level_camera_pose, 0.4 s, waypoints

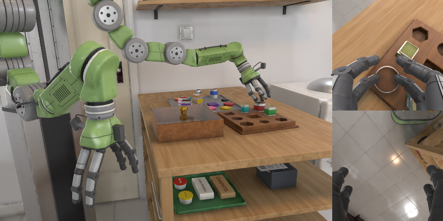R -140 299 518, 0 100 0, 49 0 87, 126, tips 18 -74 147, 18 74 147, -18 74 147, -18 -74 147. L 432 289 1187, 45 81 -37, -64 1 -77, 26, tips 18 21 147, 18 -21 147, -18 -21 147, -18 20 147. Base. Camera 1226, -1 27 96, 100 4 0
R465575380500600500549500587126t500500500i500500500m500500500r500500500 L608572547545581463436501423026t500500500i500500500m500500500r500500500 B500500500

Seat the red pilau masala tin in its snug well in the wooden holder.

R466575380500600500549500587126 L606569549544582463435500424052t500513500i500487500m500482501r500518501
